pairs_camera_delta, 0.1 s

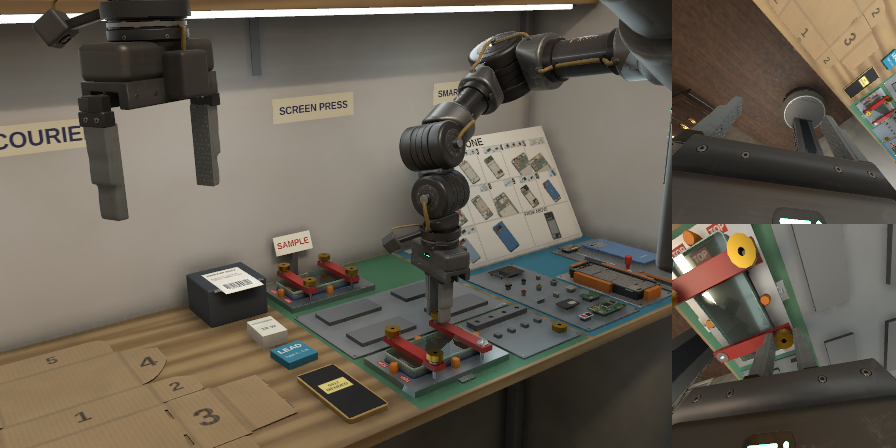R 176 150 1152, 3 96 29, -41 -26 87, 25. L -147 -32 576, 3 96 29, 44 -27 85, 110. Base. Camera 1391, -3 -96 -29

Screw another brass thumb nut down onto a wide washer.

R: position x=+0 y=+0 z=+0 rotation rx=+0.9 ry=+30.9 rz=+9.4 grip=-6 | L: position x=+0 y=+0 z=+0 | base forward=+0 left=+0 turn_left=+0.0
